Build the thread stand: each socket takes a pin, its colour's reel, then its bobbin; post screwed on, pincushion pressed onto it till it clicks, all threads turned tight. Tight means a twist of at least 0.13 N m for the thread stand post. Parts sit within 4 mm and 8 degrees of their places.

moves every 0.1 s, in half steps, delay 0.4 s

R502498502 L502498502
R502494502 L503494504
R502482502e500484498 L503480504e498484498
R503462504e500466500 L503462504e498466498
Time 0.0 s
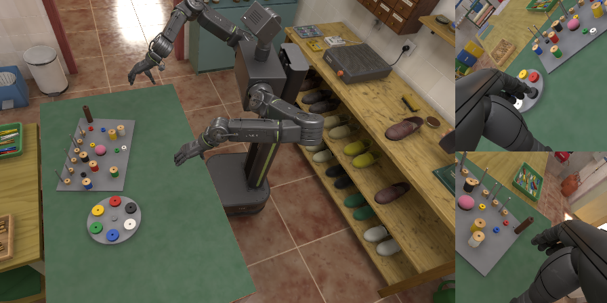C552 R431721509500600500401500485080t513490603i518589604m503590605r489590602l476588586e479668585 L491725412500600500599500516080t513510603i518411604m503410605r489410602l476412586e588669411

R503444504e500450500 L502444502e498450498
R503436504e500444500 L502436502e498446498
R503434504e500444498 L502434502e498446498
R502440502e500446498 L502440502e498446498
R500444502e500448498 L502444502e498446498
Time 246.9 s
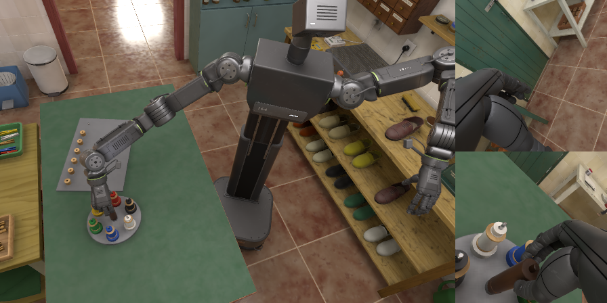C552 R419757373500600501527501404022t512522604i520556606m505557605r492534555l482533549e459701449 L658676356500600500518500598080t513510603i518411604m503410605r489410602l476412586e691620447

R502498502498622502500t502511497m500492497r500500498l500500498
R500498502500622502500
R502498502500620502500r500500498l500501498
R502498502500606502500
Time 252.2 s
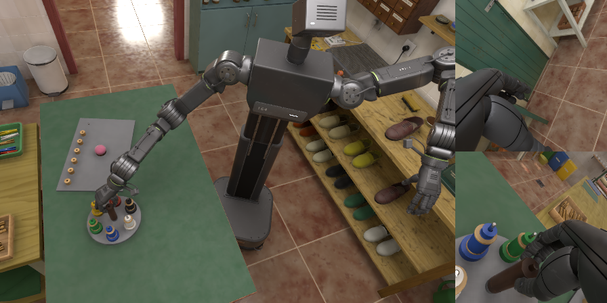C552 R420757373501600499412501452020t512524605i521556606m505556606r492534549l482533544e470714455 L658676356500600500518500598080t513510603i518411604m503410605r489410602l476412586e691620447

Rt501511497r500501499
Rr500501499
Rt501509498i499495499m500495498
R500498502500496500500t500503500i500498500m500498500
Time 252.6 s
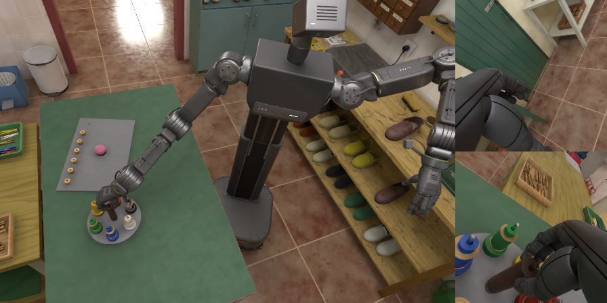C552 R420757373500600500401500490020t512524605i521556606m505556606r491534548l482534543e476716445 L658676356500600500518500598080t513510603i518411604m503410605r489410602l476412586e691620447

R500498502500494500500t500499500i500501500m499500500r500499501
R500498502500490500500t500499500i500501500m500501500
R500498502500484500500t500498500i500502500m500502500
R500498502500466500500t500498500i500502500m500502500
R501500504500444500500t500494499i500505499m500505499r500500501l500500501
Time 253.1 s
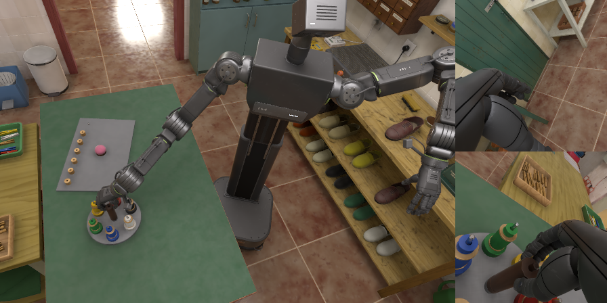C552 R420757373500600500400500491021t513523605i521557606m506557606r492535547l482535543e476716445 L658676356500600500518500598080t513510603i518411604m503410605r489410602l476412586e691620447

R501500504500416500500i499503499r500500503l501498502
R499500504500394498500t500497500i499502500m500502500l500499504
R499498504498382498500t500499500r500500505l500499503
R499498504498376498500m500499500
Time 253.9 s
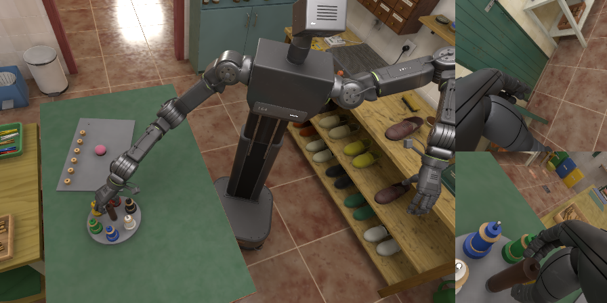C552 R420757373500600501427501432034t512516605i520562605m505563606r492534552l482533546e467712458 L658676356500600500518500598080t513510603i518411604m503410605r489410602l476412586e691620447

R498496500498392498500l500500501
R502494500498410498500l501500501
R502494500498442500500l501500502
hold
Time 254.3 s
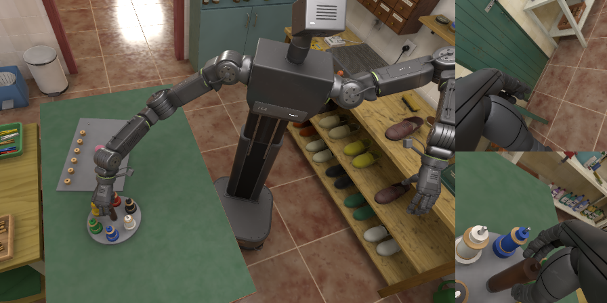C552 R420757374500600502492502400033t512516604i520562606m505562605r492534555l482533548e459702458 L658676356500600500518500598080t513510603i518411604m503410605r489410602l476412586e692620447

hold
hold
R503498504500500500500
hold
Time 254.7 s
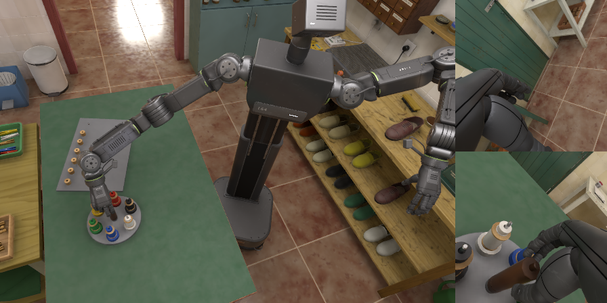C552 R419757373500600500546500411033t512516604i520562606m505562605r492534555l482533549e458696442 L658676356500600500518500598080t513510603i518411604m503410605r489410602l476412586e691620447

hold
R500500502500504500500t500503500i500496500m500497500
R500500502500508500500t500505500i500494500m500495500
R500498502500510500500t500505500i500494500m500495500
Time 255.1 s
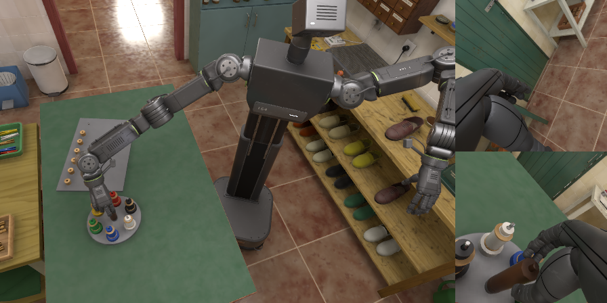C552 R419756373500600500549500413033t512516604i520562606m505562605r492534555l482533550e458695441 L658676356500600500518500598080t513510603i518411604m503410605r489410602l476412586e691620447

R500498502500510500500t500504500i500494500m500495500
R501498504500512500500t500504500i500494500m500494500
R501498504500520500500t500502499i500497499m500498499
R501498504500536500500t501508498i499495498m500496498r500500499l500500499
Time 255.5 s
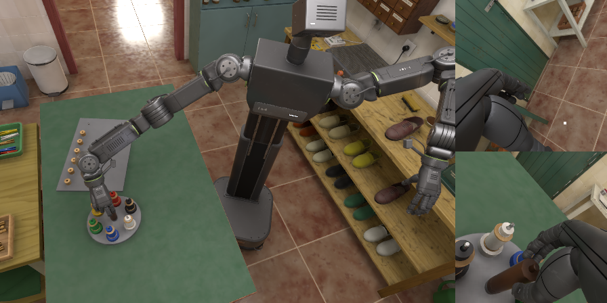C552 R419757373500600500548500412028t513519604i520559606m505560605r492534555l482533550e458695441 L658676356500600500518500598080t513510603i518411604m503410605r489410602l476412586e691620447

R501500504500558500500t502514496i499493497m500494497r500500497l500500498
R501498504498584500500t502515496i498492498m500493497
R501498504498604500500l501500498e507528580
R503498504498614500500t502513497r500500498l501500498
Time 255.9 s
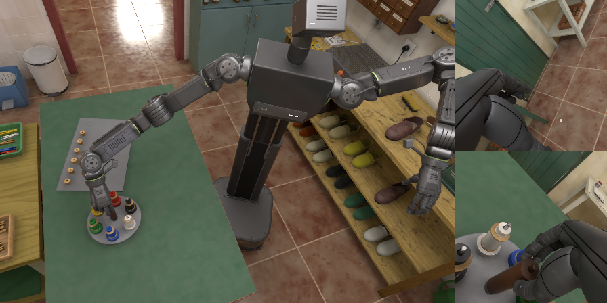C552 R419757373500600500541500409022t512521605i520555606m505556606r492534555l482533550e458697444 L658676356500600500518500598080t513510603i518411604m503410605r489410602l476412586e691620447

R502498502498618500500t502512497i499491497m499492497r500500498
R502498500498620500500r500500498l500500498
R502498502498622502500e555558476
R502498502498622502500r500500498l500500498
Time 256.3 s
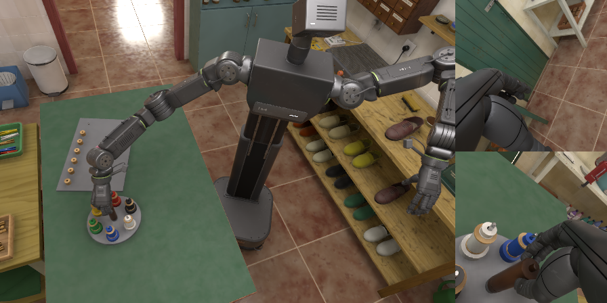C552 R419757373500600501499501400020t513524604i520556606m506557605r492534553l482533548e458701457 L658676356500600500518500598080t513510603i518411604m503410605r489410602l476412586e691620447

R500498502500620502500
R500496502500608502500
R502496502500588502500r500501498l500501499
R502498502500556502500
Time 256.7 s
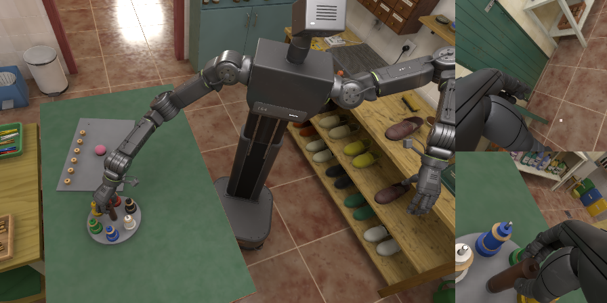C552 R420757373501600501434501425020t513524604i521556605m505557605r492534550l483533546e464708460 L658676356500600500518500598080t513510603i518411604m503410605r489410602l476412586e691620447

R503498504502528502500
hold
Rr499501499l500501499
hold
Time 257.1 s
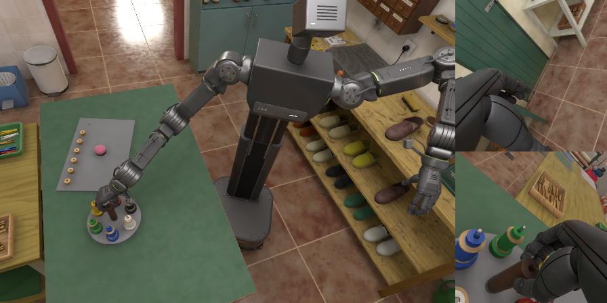C552 R420757373501600499402501479020t513523604i521556605m505556605r492534548l482533544e473715449 L658676356500600500518500598080t513510603i518411604m503410605r489410602l476412586e691620447

Rt500509497i498493498m500495498r500501500
R500498502500496500500t500503499i499498499m500498499r501500500l500499500
R500498502500494500500t500499500i500501500m500501500r501499501l500499501
R501496504500490500500t500499500m500501500
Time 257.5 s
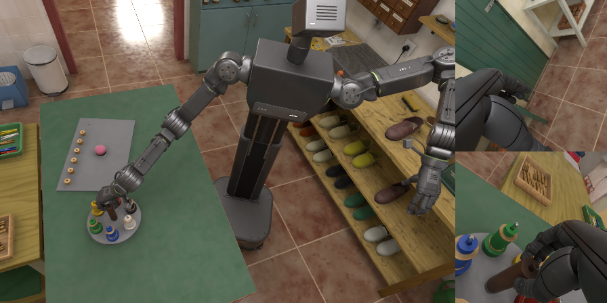C552 R420757373500600500400500491020t513523604i521556605m505556605r492535547l482535543e475715445 L658676356500600500518500598080t513510603i518411604m503410605r489410602l476412586e691620447

R503498504500484500500t500498500i500502500m500502500
R500498502500466500500t500498500i500502500m500502500
R500500502500444500500t500496500i500504500m500504500r499500501l501500501
R498498502500416500500t500496500r499499503l500500501
R501500504500394498500i499502500l500499504e446464571
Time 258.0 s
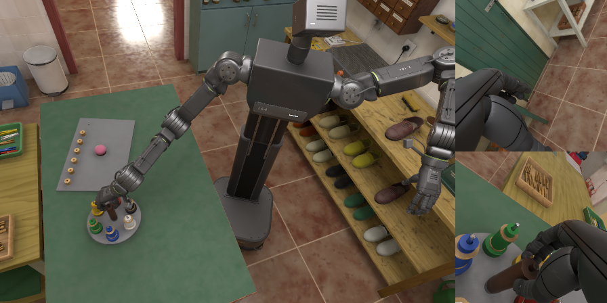C552 R420757373500600500401500488023t513522604i521557605m505558605r493535548l482534543e474715446 L658676356500600500518500598080t513510603i518411604m503410605r489410602l476412586e691620447

R501498504500382498500r500500505
R499498504498376498500r500500504
R496496503498376498500
R496496503498376498500r500500502l500500501
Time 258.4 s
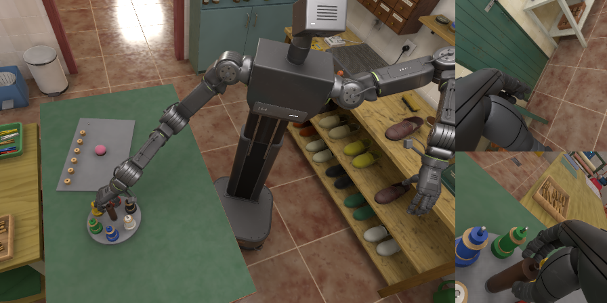C552 R420757373500600501408500461030t513518604i521561605m505562605r492534549l482534544e471714453 L658676356500600500518500598080t513510603i518411604m503410605r489410602l476412586e691620447

R496496503498378498500l500500501
R496496501498380498500l500500501
R498496500496392499500l501500501
R502494500496410499500l501500501
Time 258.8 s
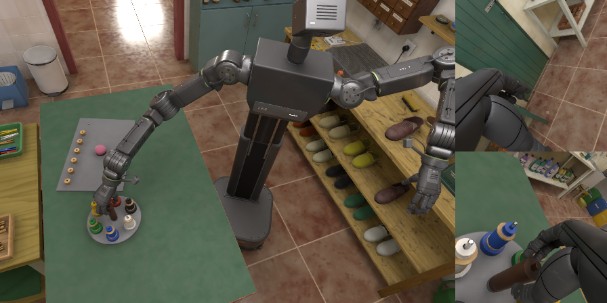C552 R420757374500600502457502410032t513517604i520562605m505562605r492534554l482533548e461705461 L658676356500600500518500598080t513510603i518411604m503410605r489410602l476412586e692620447

R504496501498442500500
Rl500500501
hold
R501498504500498500500
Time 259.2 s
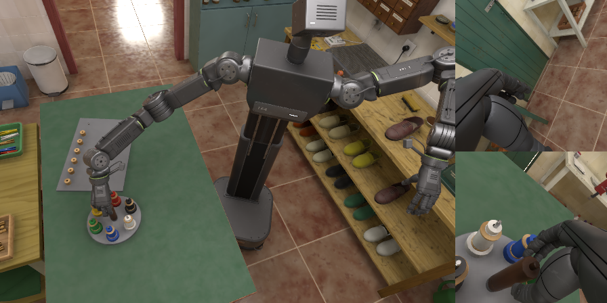C552 R419757374500600501525501403032t513517604i520562605m505562605r492534555l482533549e457698450 L658676356500600500518500598080t513510603i518411604m503410605r489410602l476412586e692620447

hold
hold
hold
R502498500500504500500t500502500i500497500m501497500
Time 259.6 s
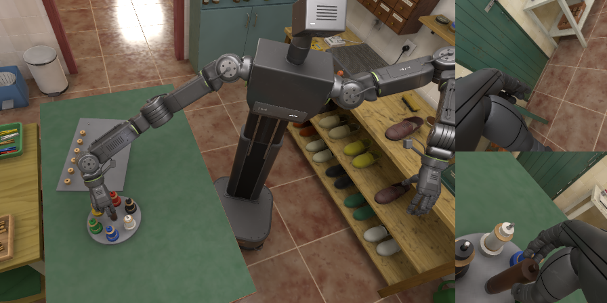C552 R419757373500600500549500413032t513517604i520562605m505562605r492534555l482533550e458695441 L658676356500600500518500598080t513510603i518411604m503410605r489410602l476412586e691620447

R502496502500508500500t500504500i500495500m501495500
R500496502500510500500i500495500m500495500
R501498504500510500500t499503500i500494500m500495500
R500500502500514500500t499503500i500494500m500495500
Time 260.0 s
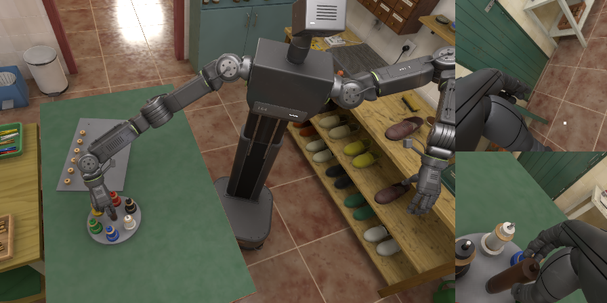C552 R419757373500600500549500413032t513517604i520562605m505562605r492534555l482533550e458694440 L658676356500600500518500598080t513510603i518411604m503410605r489410602l476412586e691620447

R500500502500520500500t500503501i500499500m500499500
R501500504500536500500t500502500i500497499m500498499
R501500504500556500500t501508498i499495498m500496498r500500499l500500499
R501500504500582502500t502513496i499492498m499492497r500500497l500500498
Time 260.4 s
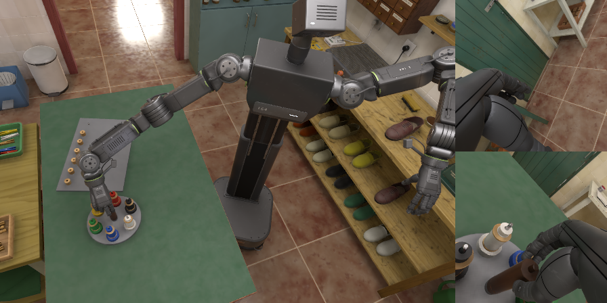C552 R419756373500600500546500411024t513520604i520557606m505558605r492534555l482533550e458695443 L658676356500600500518500598080t513510603i518411604m503410605r489410602l476412586e691620447

R501498504498604500500t502513496i498492498l501500498
R503498504498616500500l501500498e510524567
R502498502496620501500i498491497m500492497r500500498l501500498
R502498502498620500500t501511497r500500498l500500498
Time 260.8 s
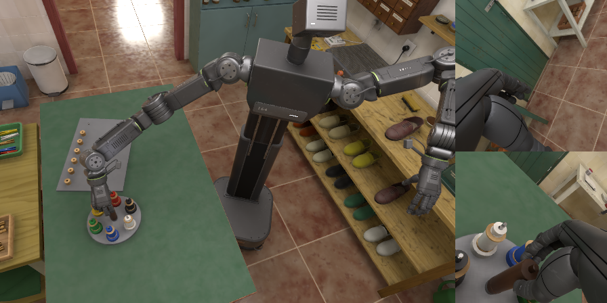C552 R420757373500600501527501404021t512522605i521555605m506557605r492534555l482533550e457698450 L658676356500600500518500598080t513510603i518411604m503410605r489410602l476412586e691620447

R500498502498622502500r500500498l500500498
R502498502500622502500
R500498502500620502500r500500498l500500498
R503498504500608502500
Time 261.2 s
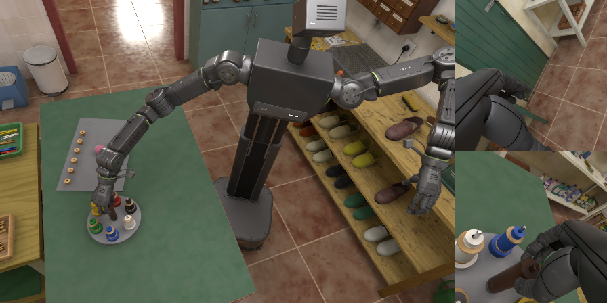C552 R420757373501600501464501407020t513523604i520555606m505556605r492534552l483533547e459702461 L658676356500600500518500598080t513510603i518411604m503410605r489410602l476412586e691620447

R503496504500588502500
R503496504502556502500r500501499l500501499
R503498504502528502500
hold
